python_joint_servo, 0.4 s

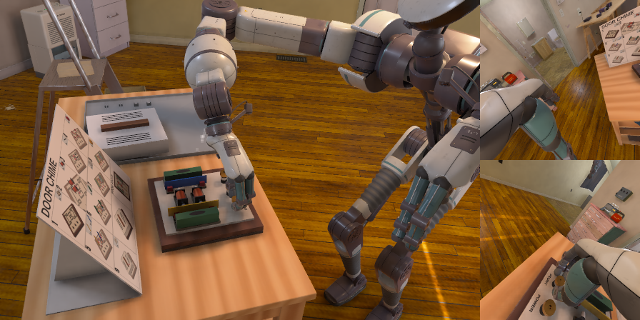R joints 134 56 -106 113 107 -46 -27, 666 -131 65, 0 0 -100, 25 97 0, 21, tips 21 36 153, 34 79 154, 9 77 154. L joints 131 71 -68 129 76 -93 61, 617 291 294, 0 0 -100, -100 -9 0, 119, tips 22 14 152, 30 -130 154, 6 -130 154. Torso joints 314. Base. Camera 1180 470 732, -54 -62 -57, -78 63 5
right.servo_j([2.336, 0.984, -1.845, 1.979, 1.875, -0.805, -0.465])
right.gripper.move(0.021)
right.move_thumb(0.021, 0.036, 0.153)
right.move_index(0.034, 0.079, 0.154)
right.move_middle(0.009, 0.077, 0.154)
left.servo_j([2.280, 1.232, -1.181, 2.255, 1.330, -1.627, 1.059])
left.gripper.move(0.119)
left.move_thumb(0.022, 0.014, 0.152)
left.move_index(0.030, -0.130, 0.154)
left.move_middle(0.006, -0.130, 0.154)
torso.move(0.314)
base.move(0.000, 0.000, 0.000)

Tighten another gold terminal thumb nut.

right.servo_j([2.337, 0.984, -1.845, 1.979, 1.875, -0.805, -0.464])
right.gripper.move(0.006)
right.move_thumb(0.023, 0.050, 0.150)
right.move_index(0.032, 0.069, 0.153)
right.move_middle(0.009, 0.068, 0.152)
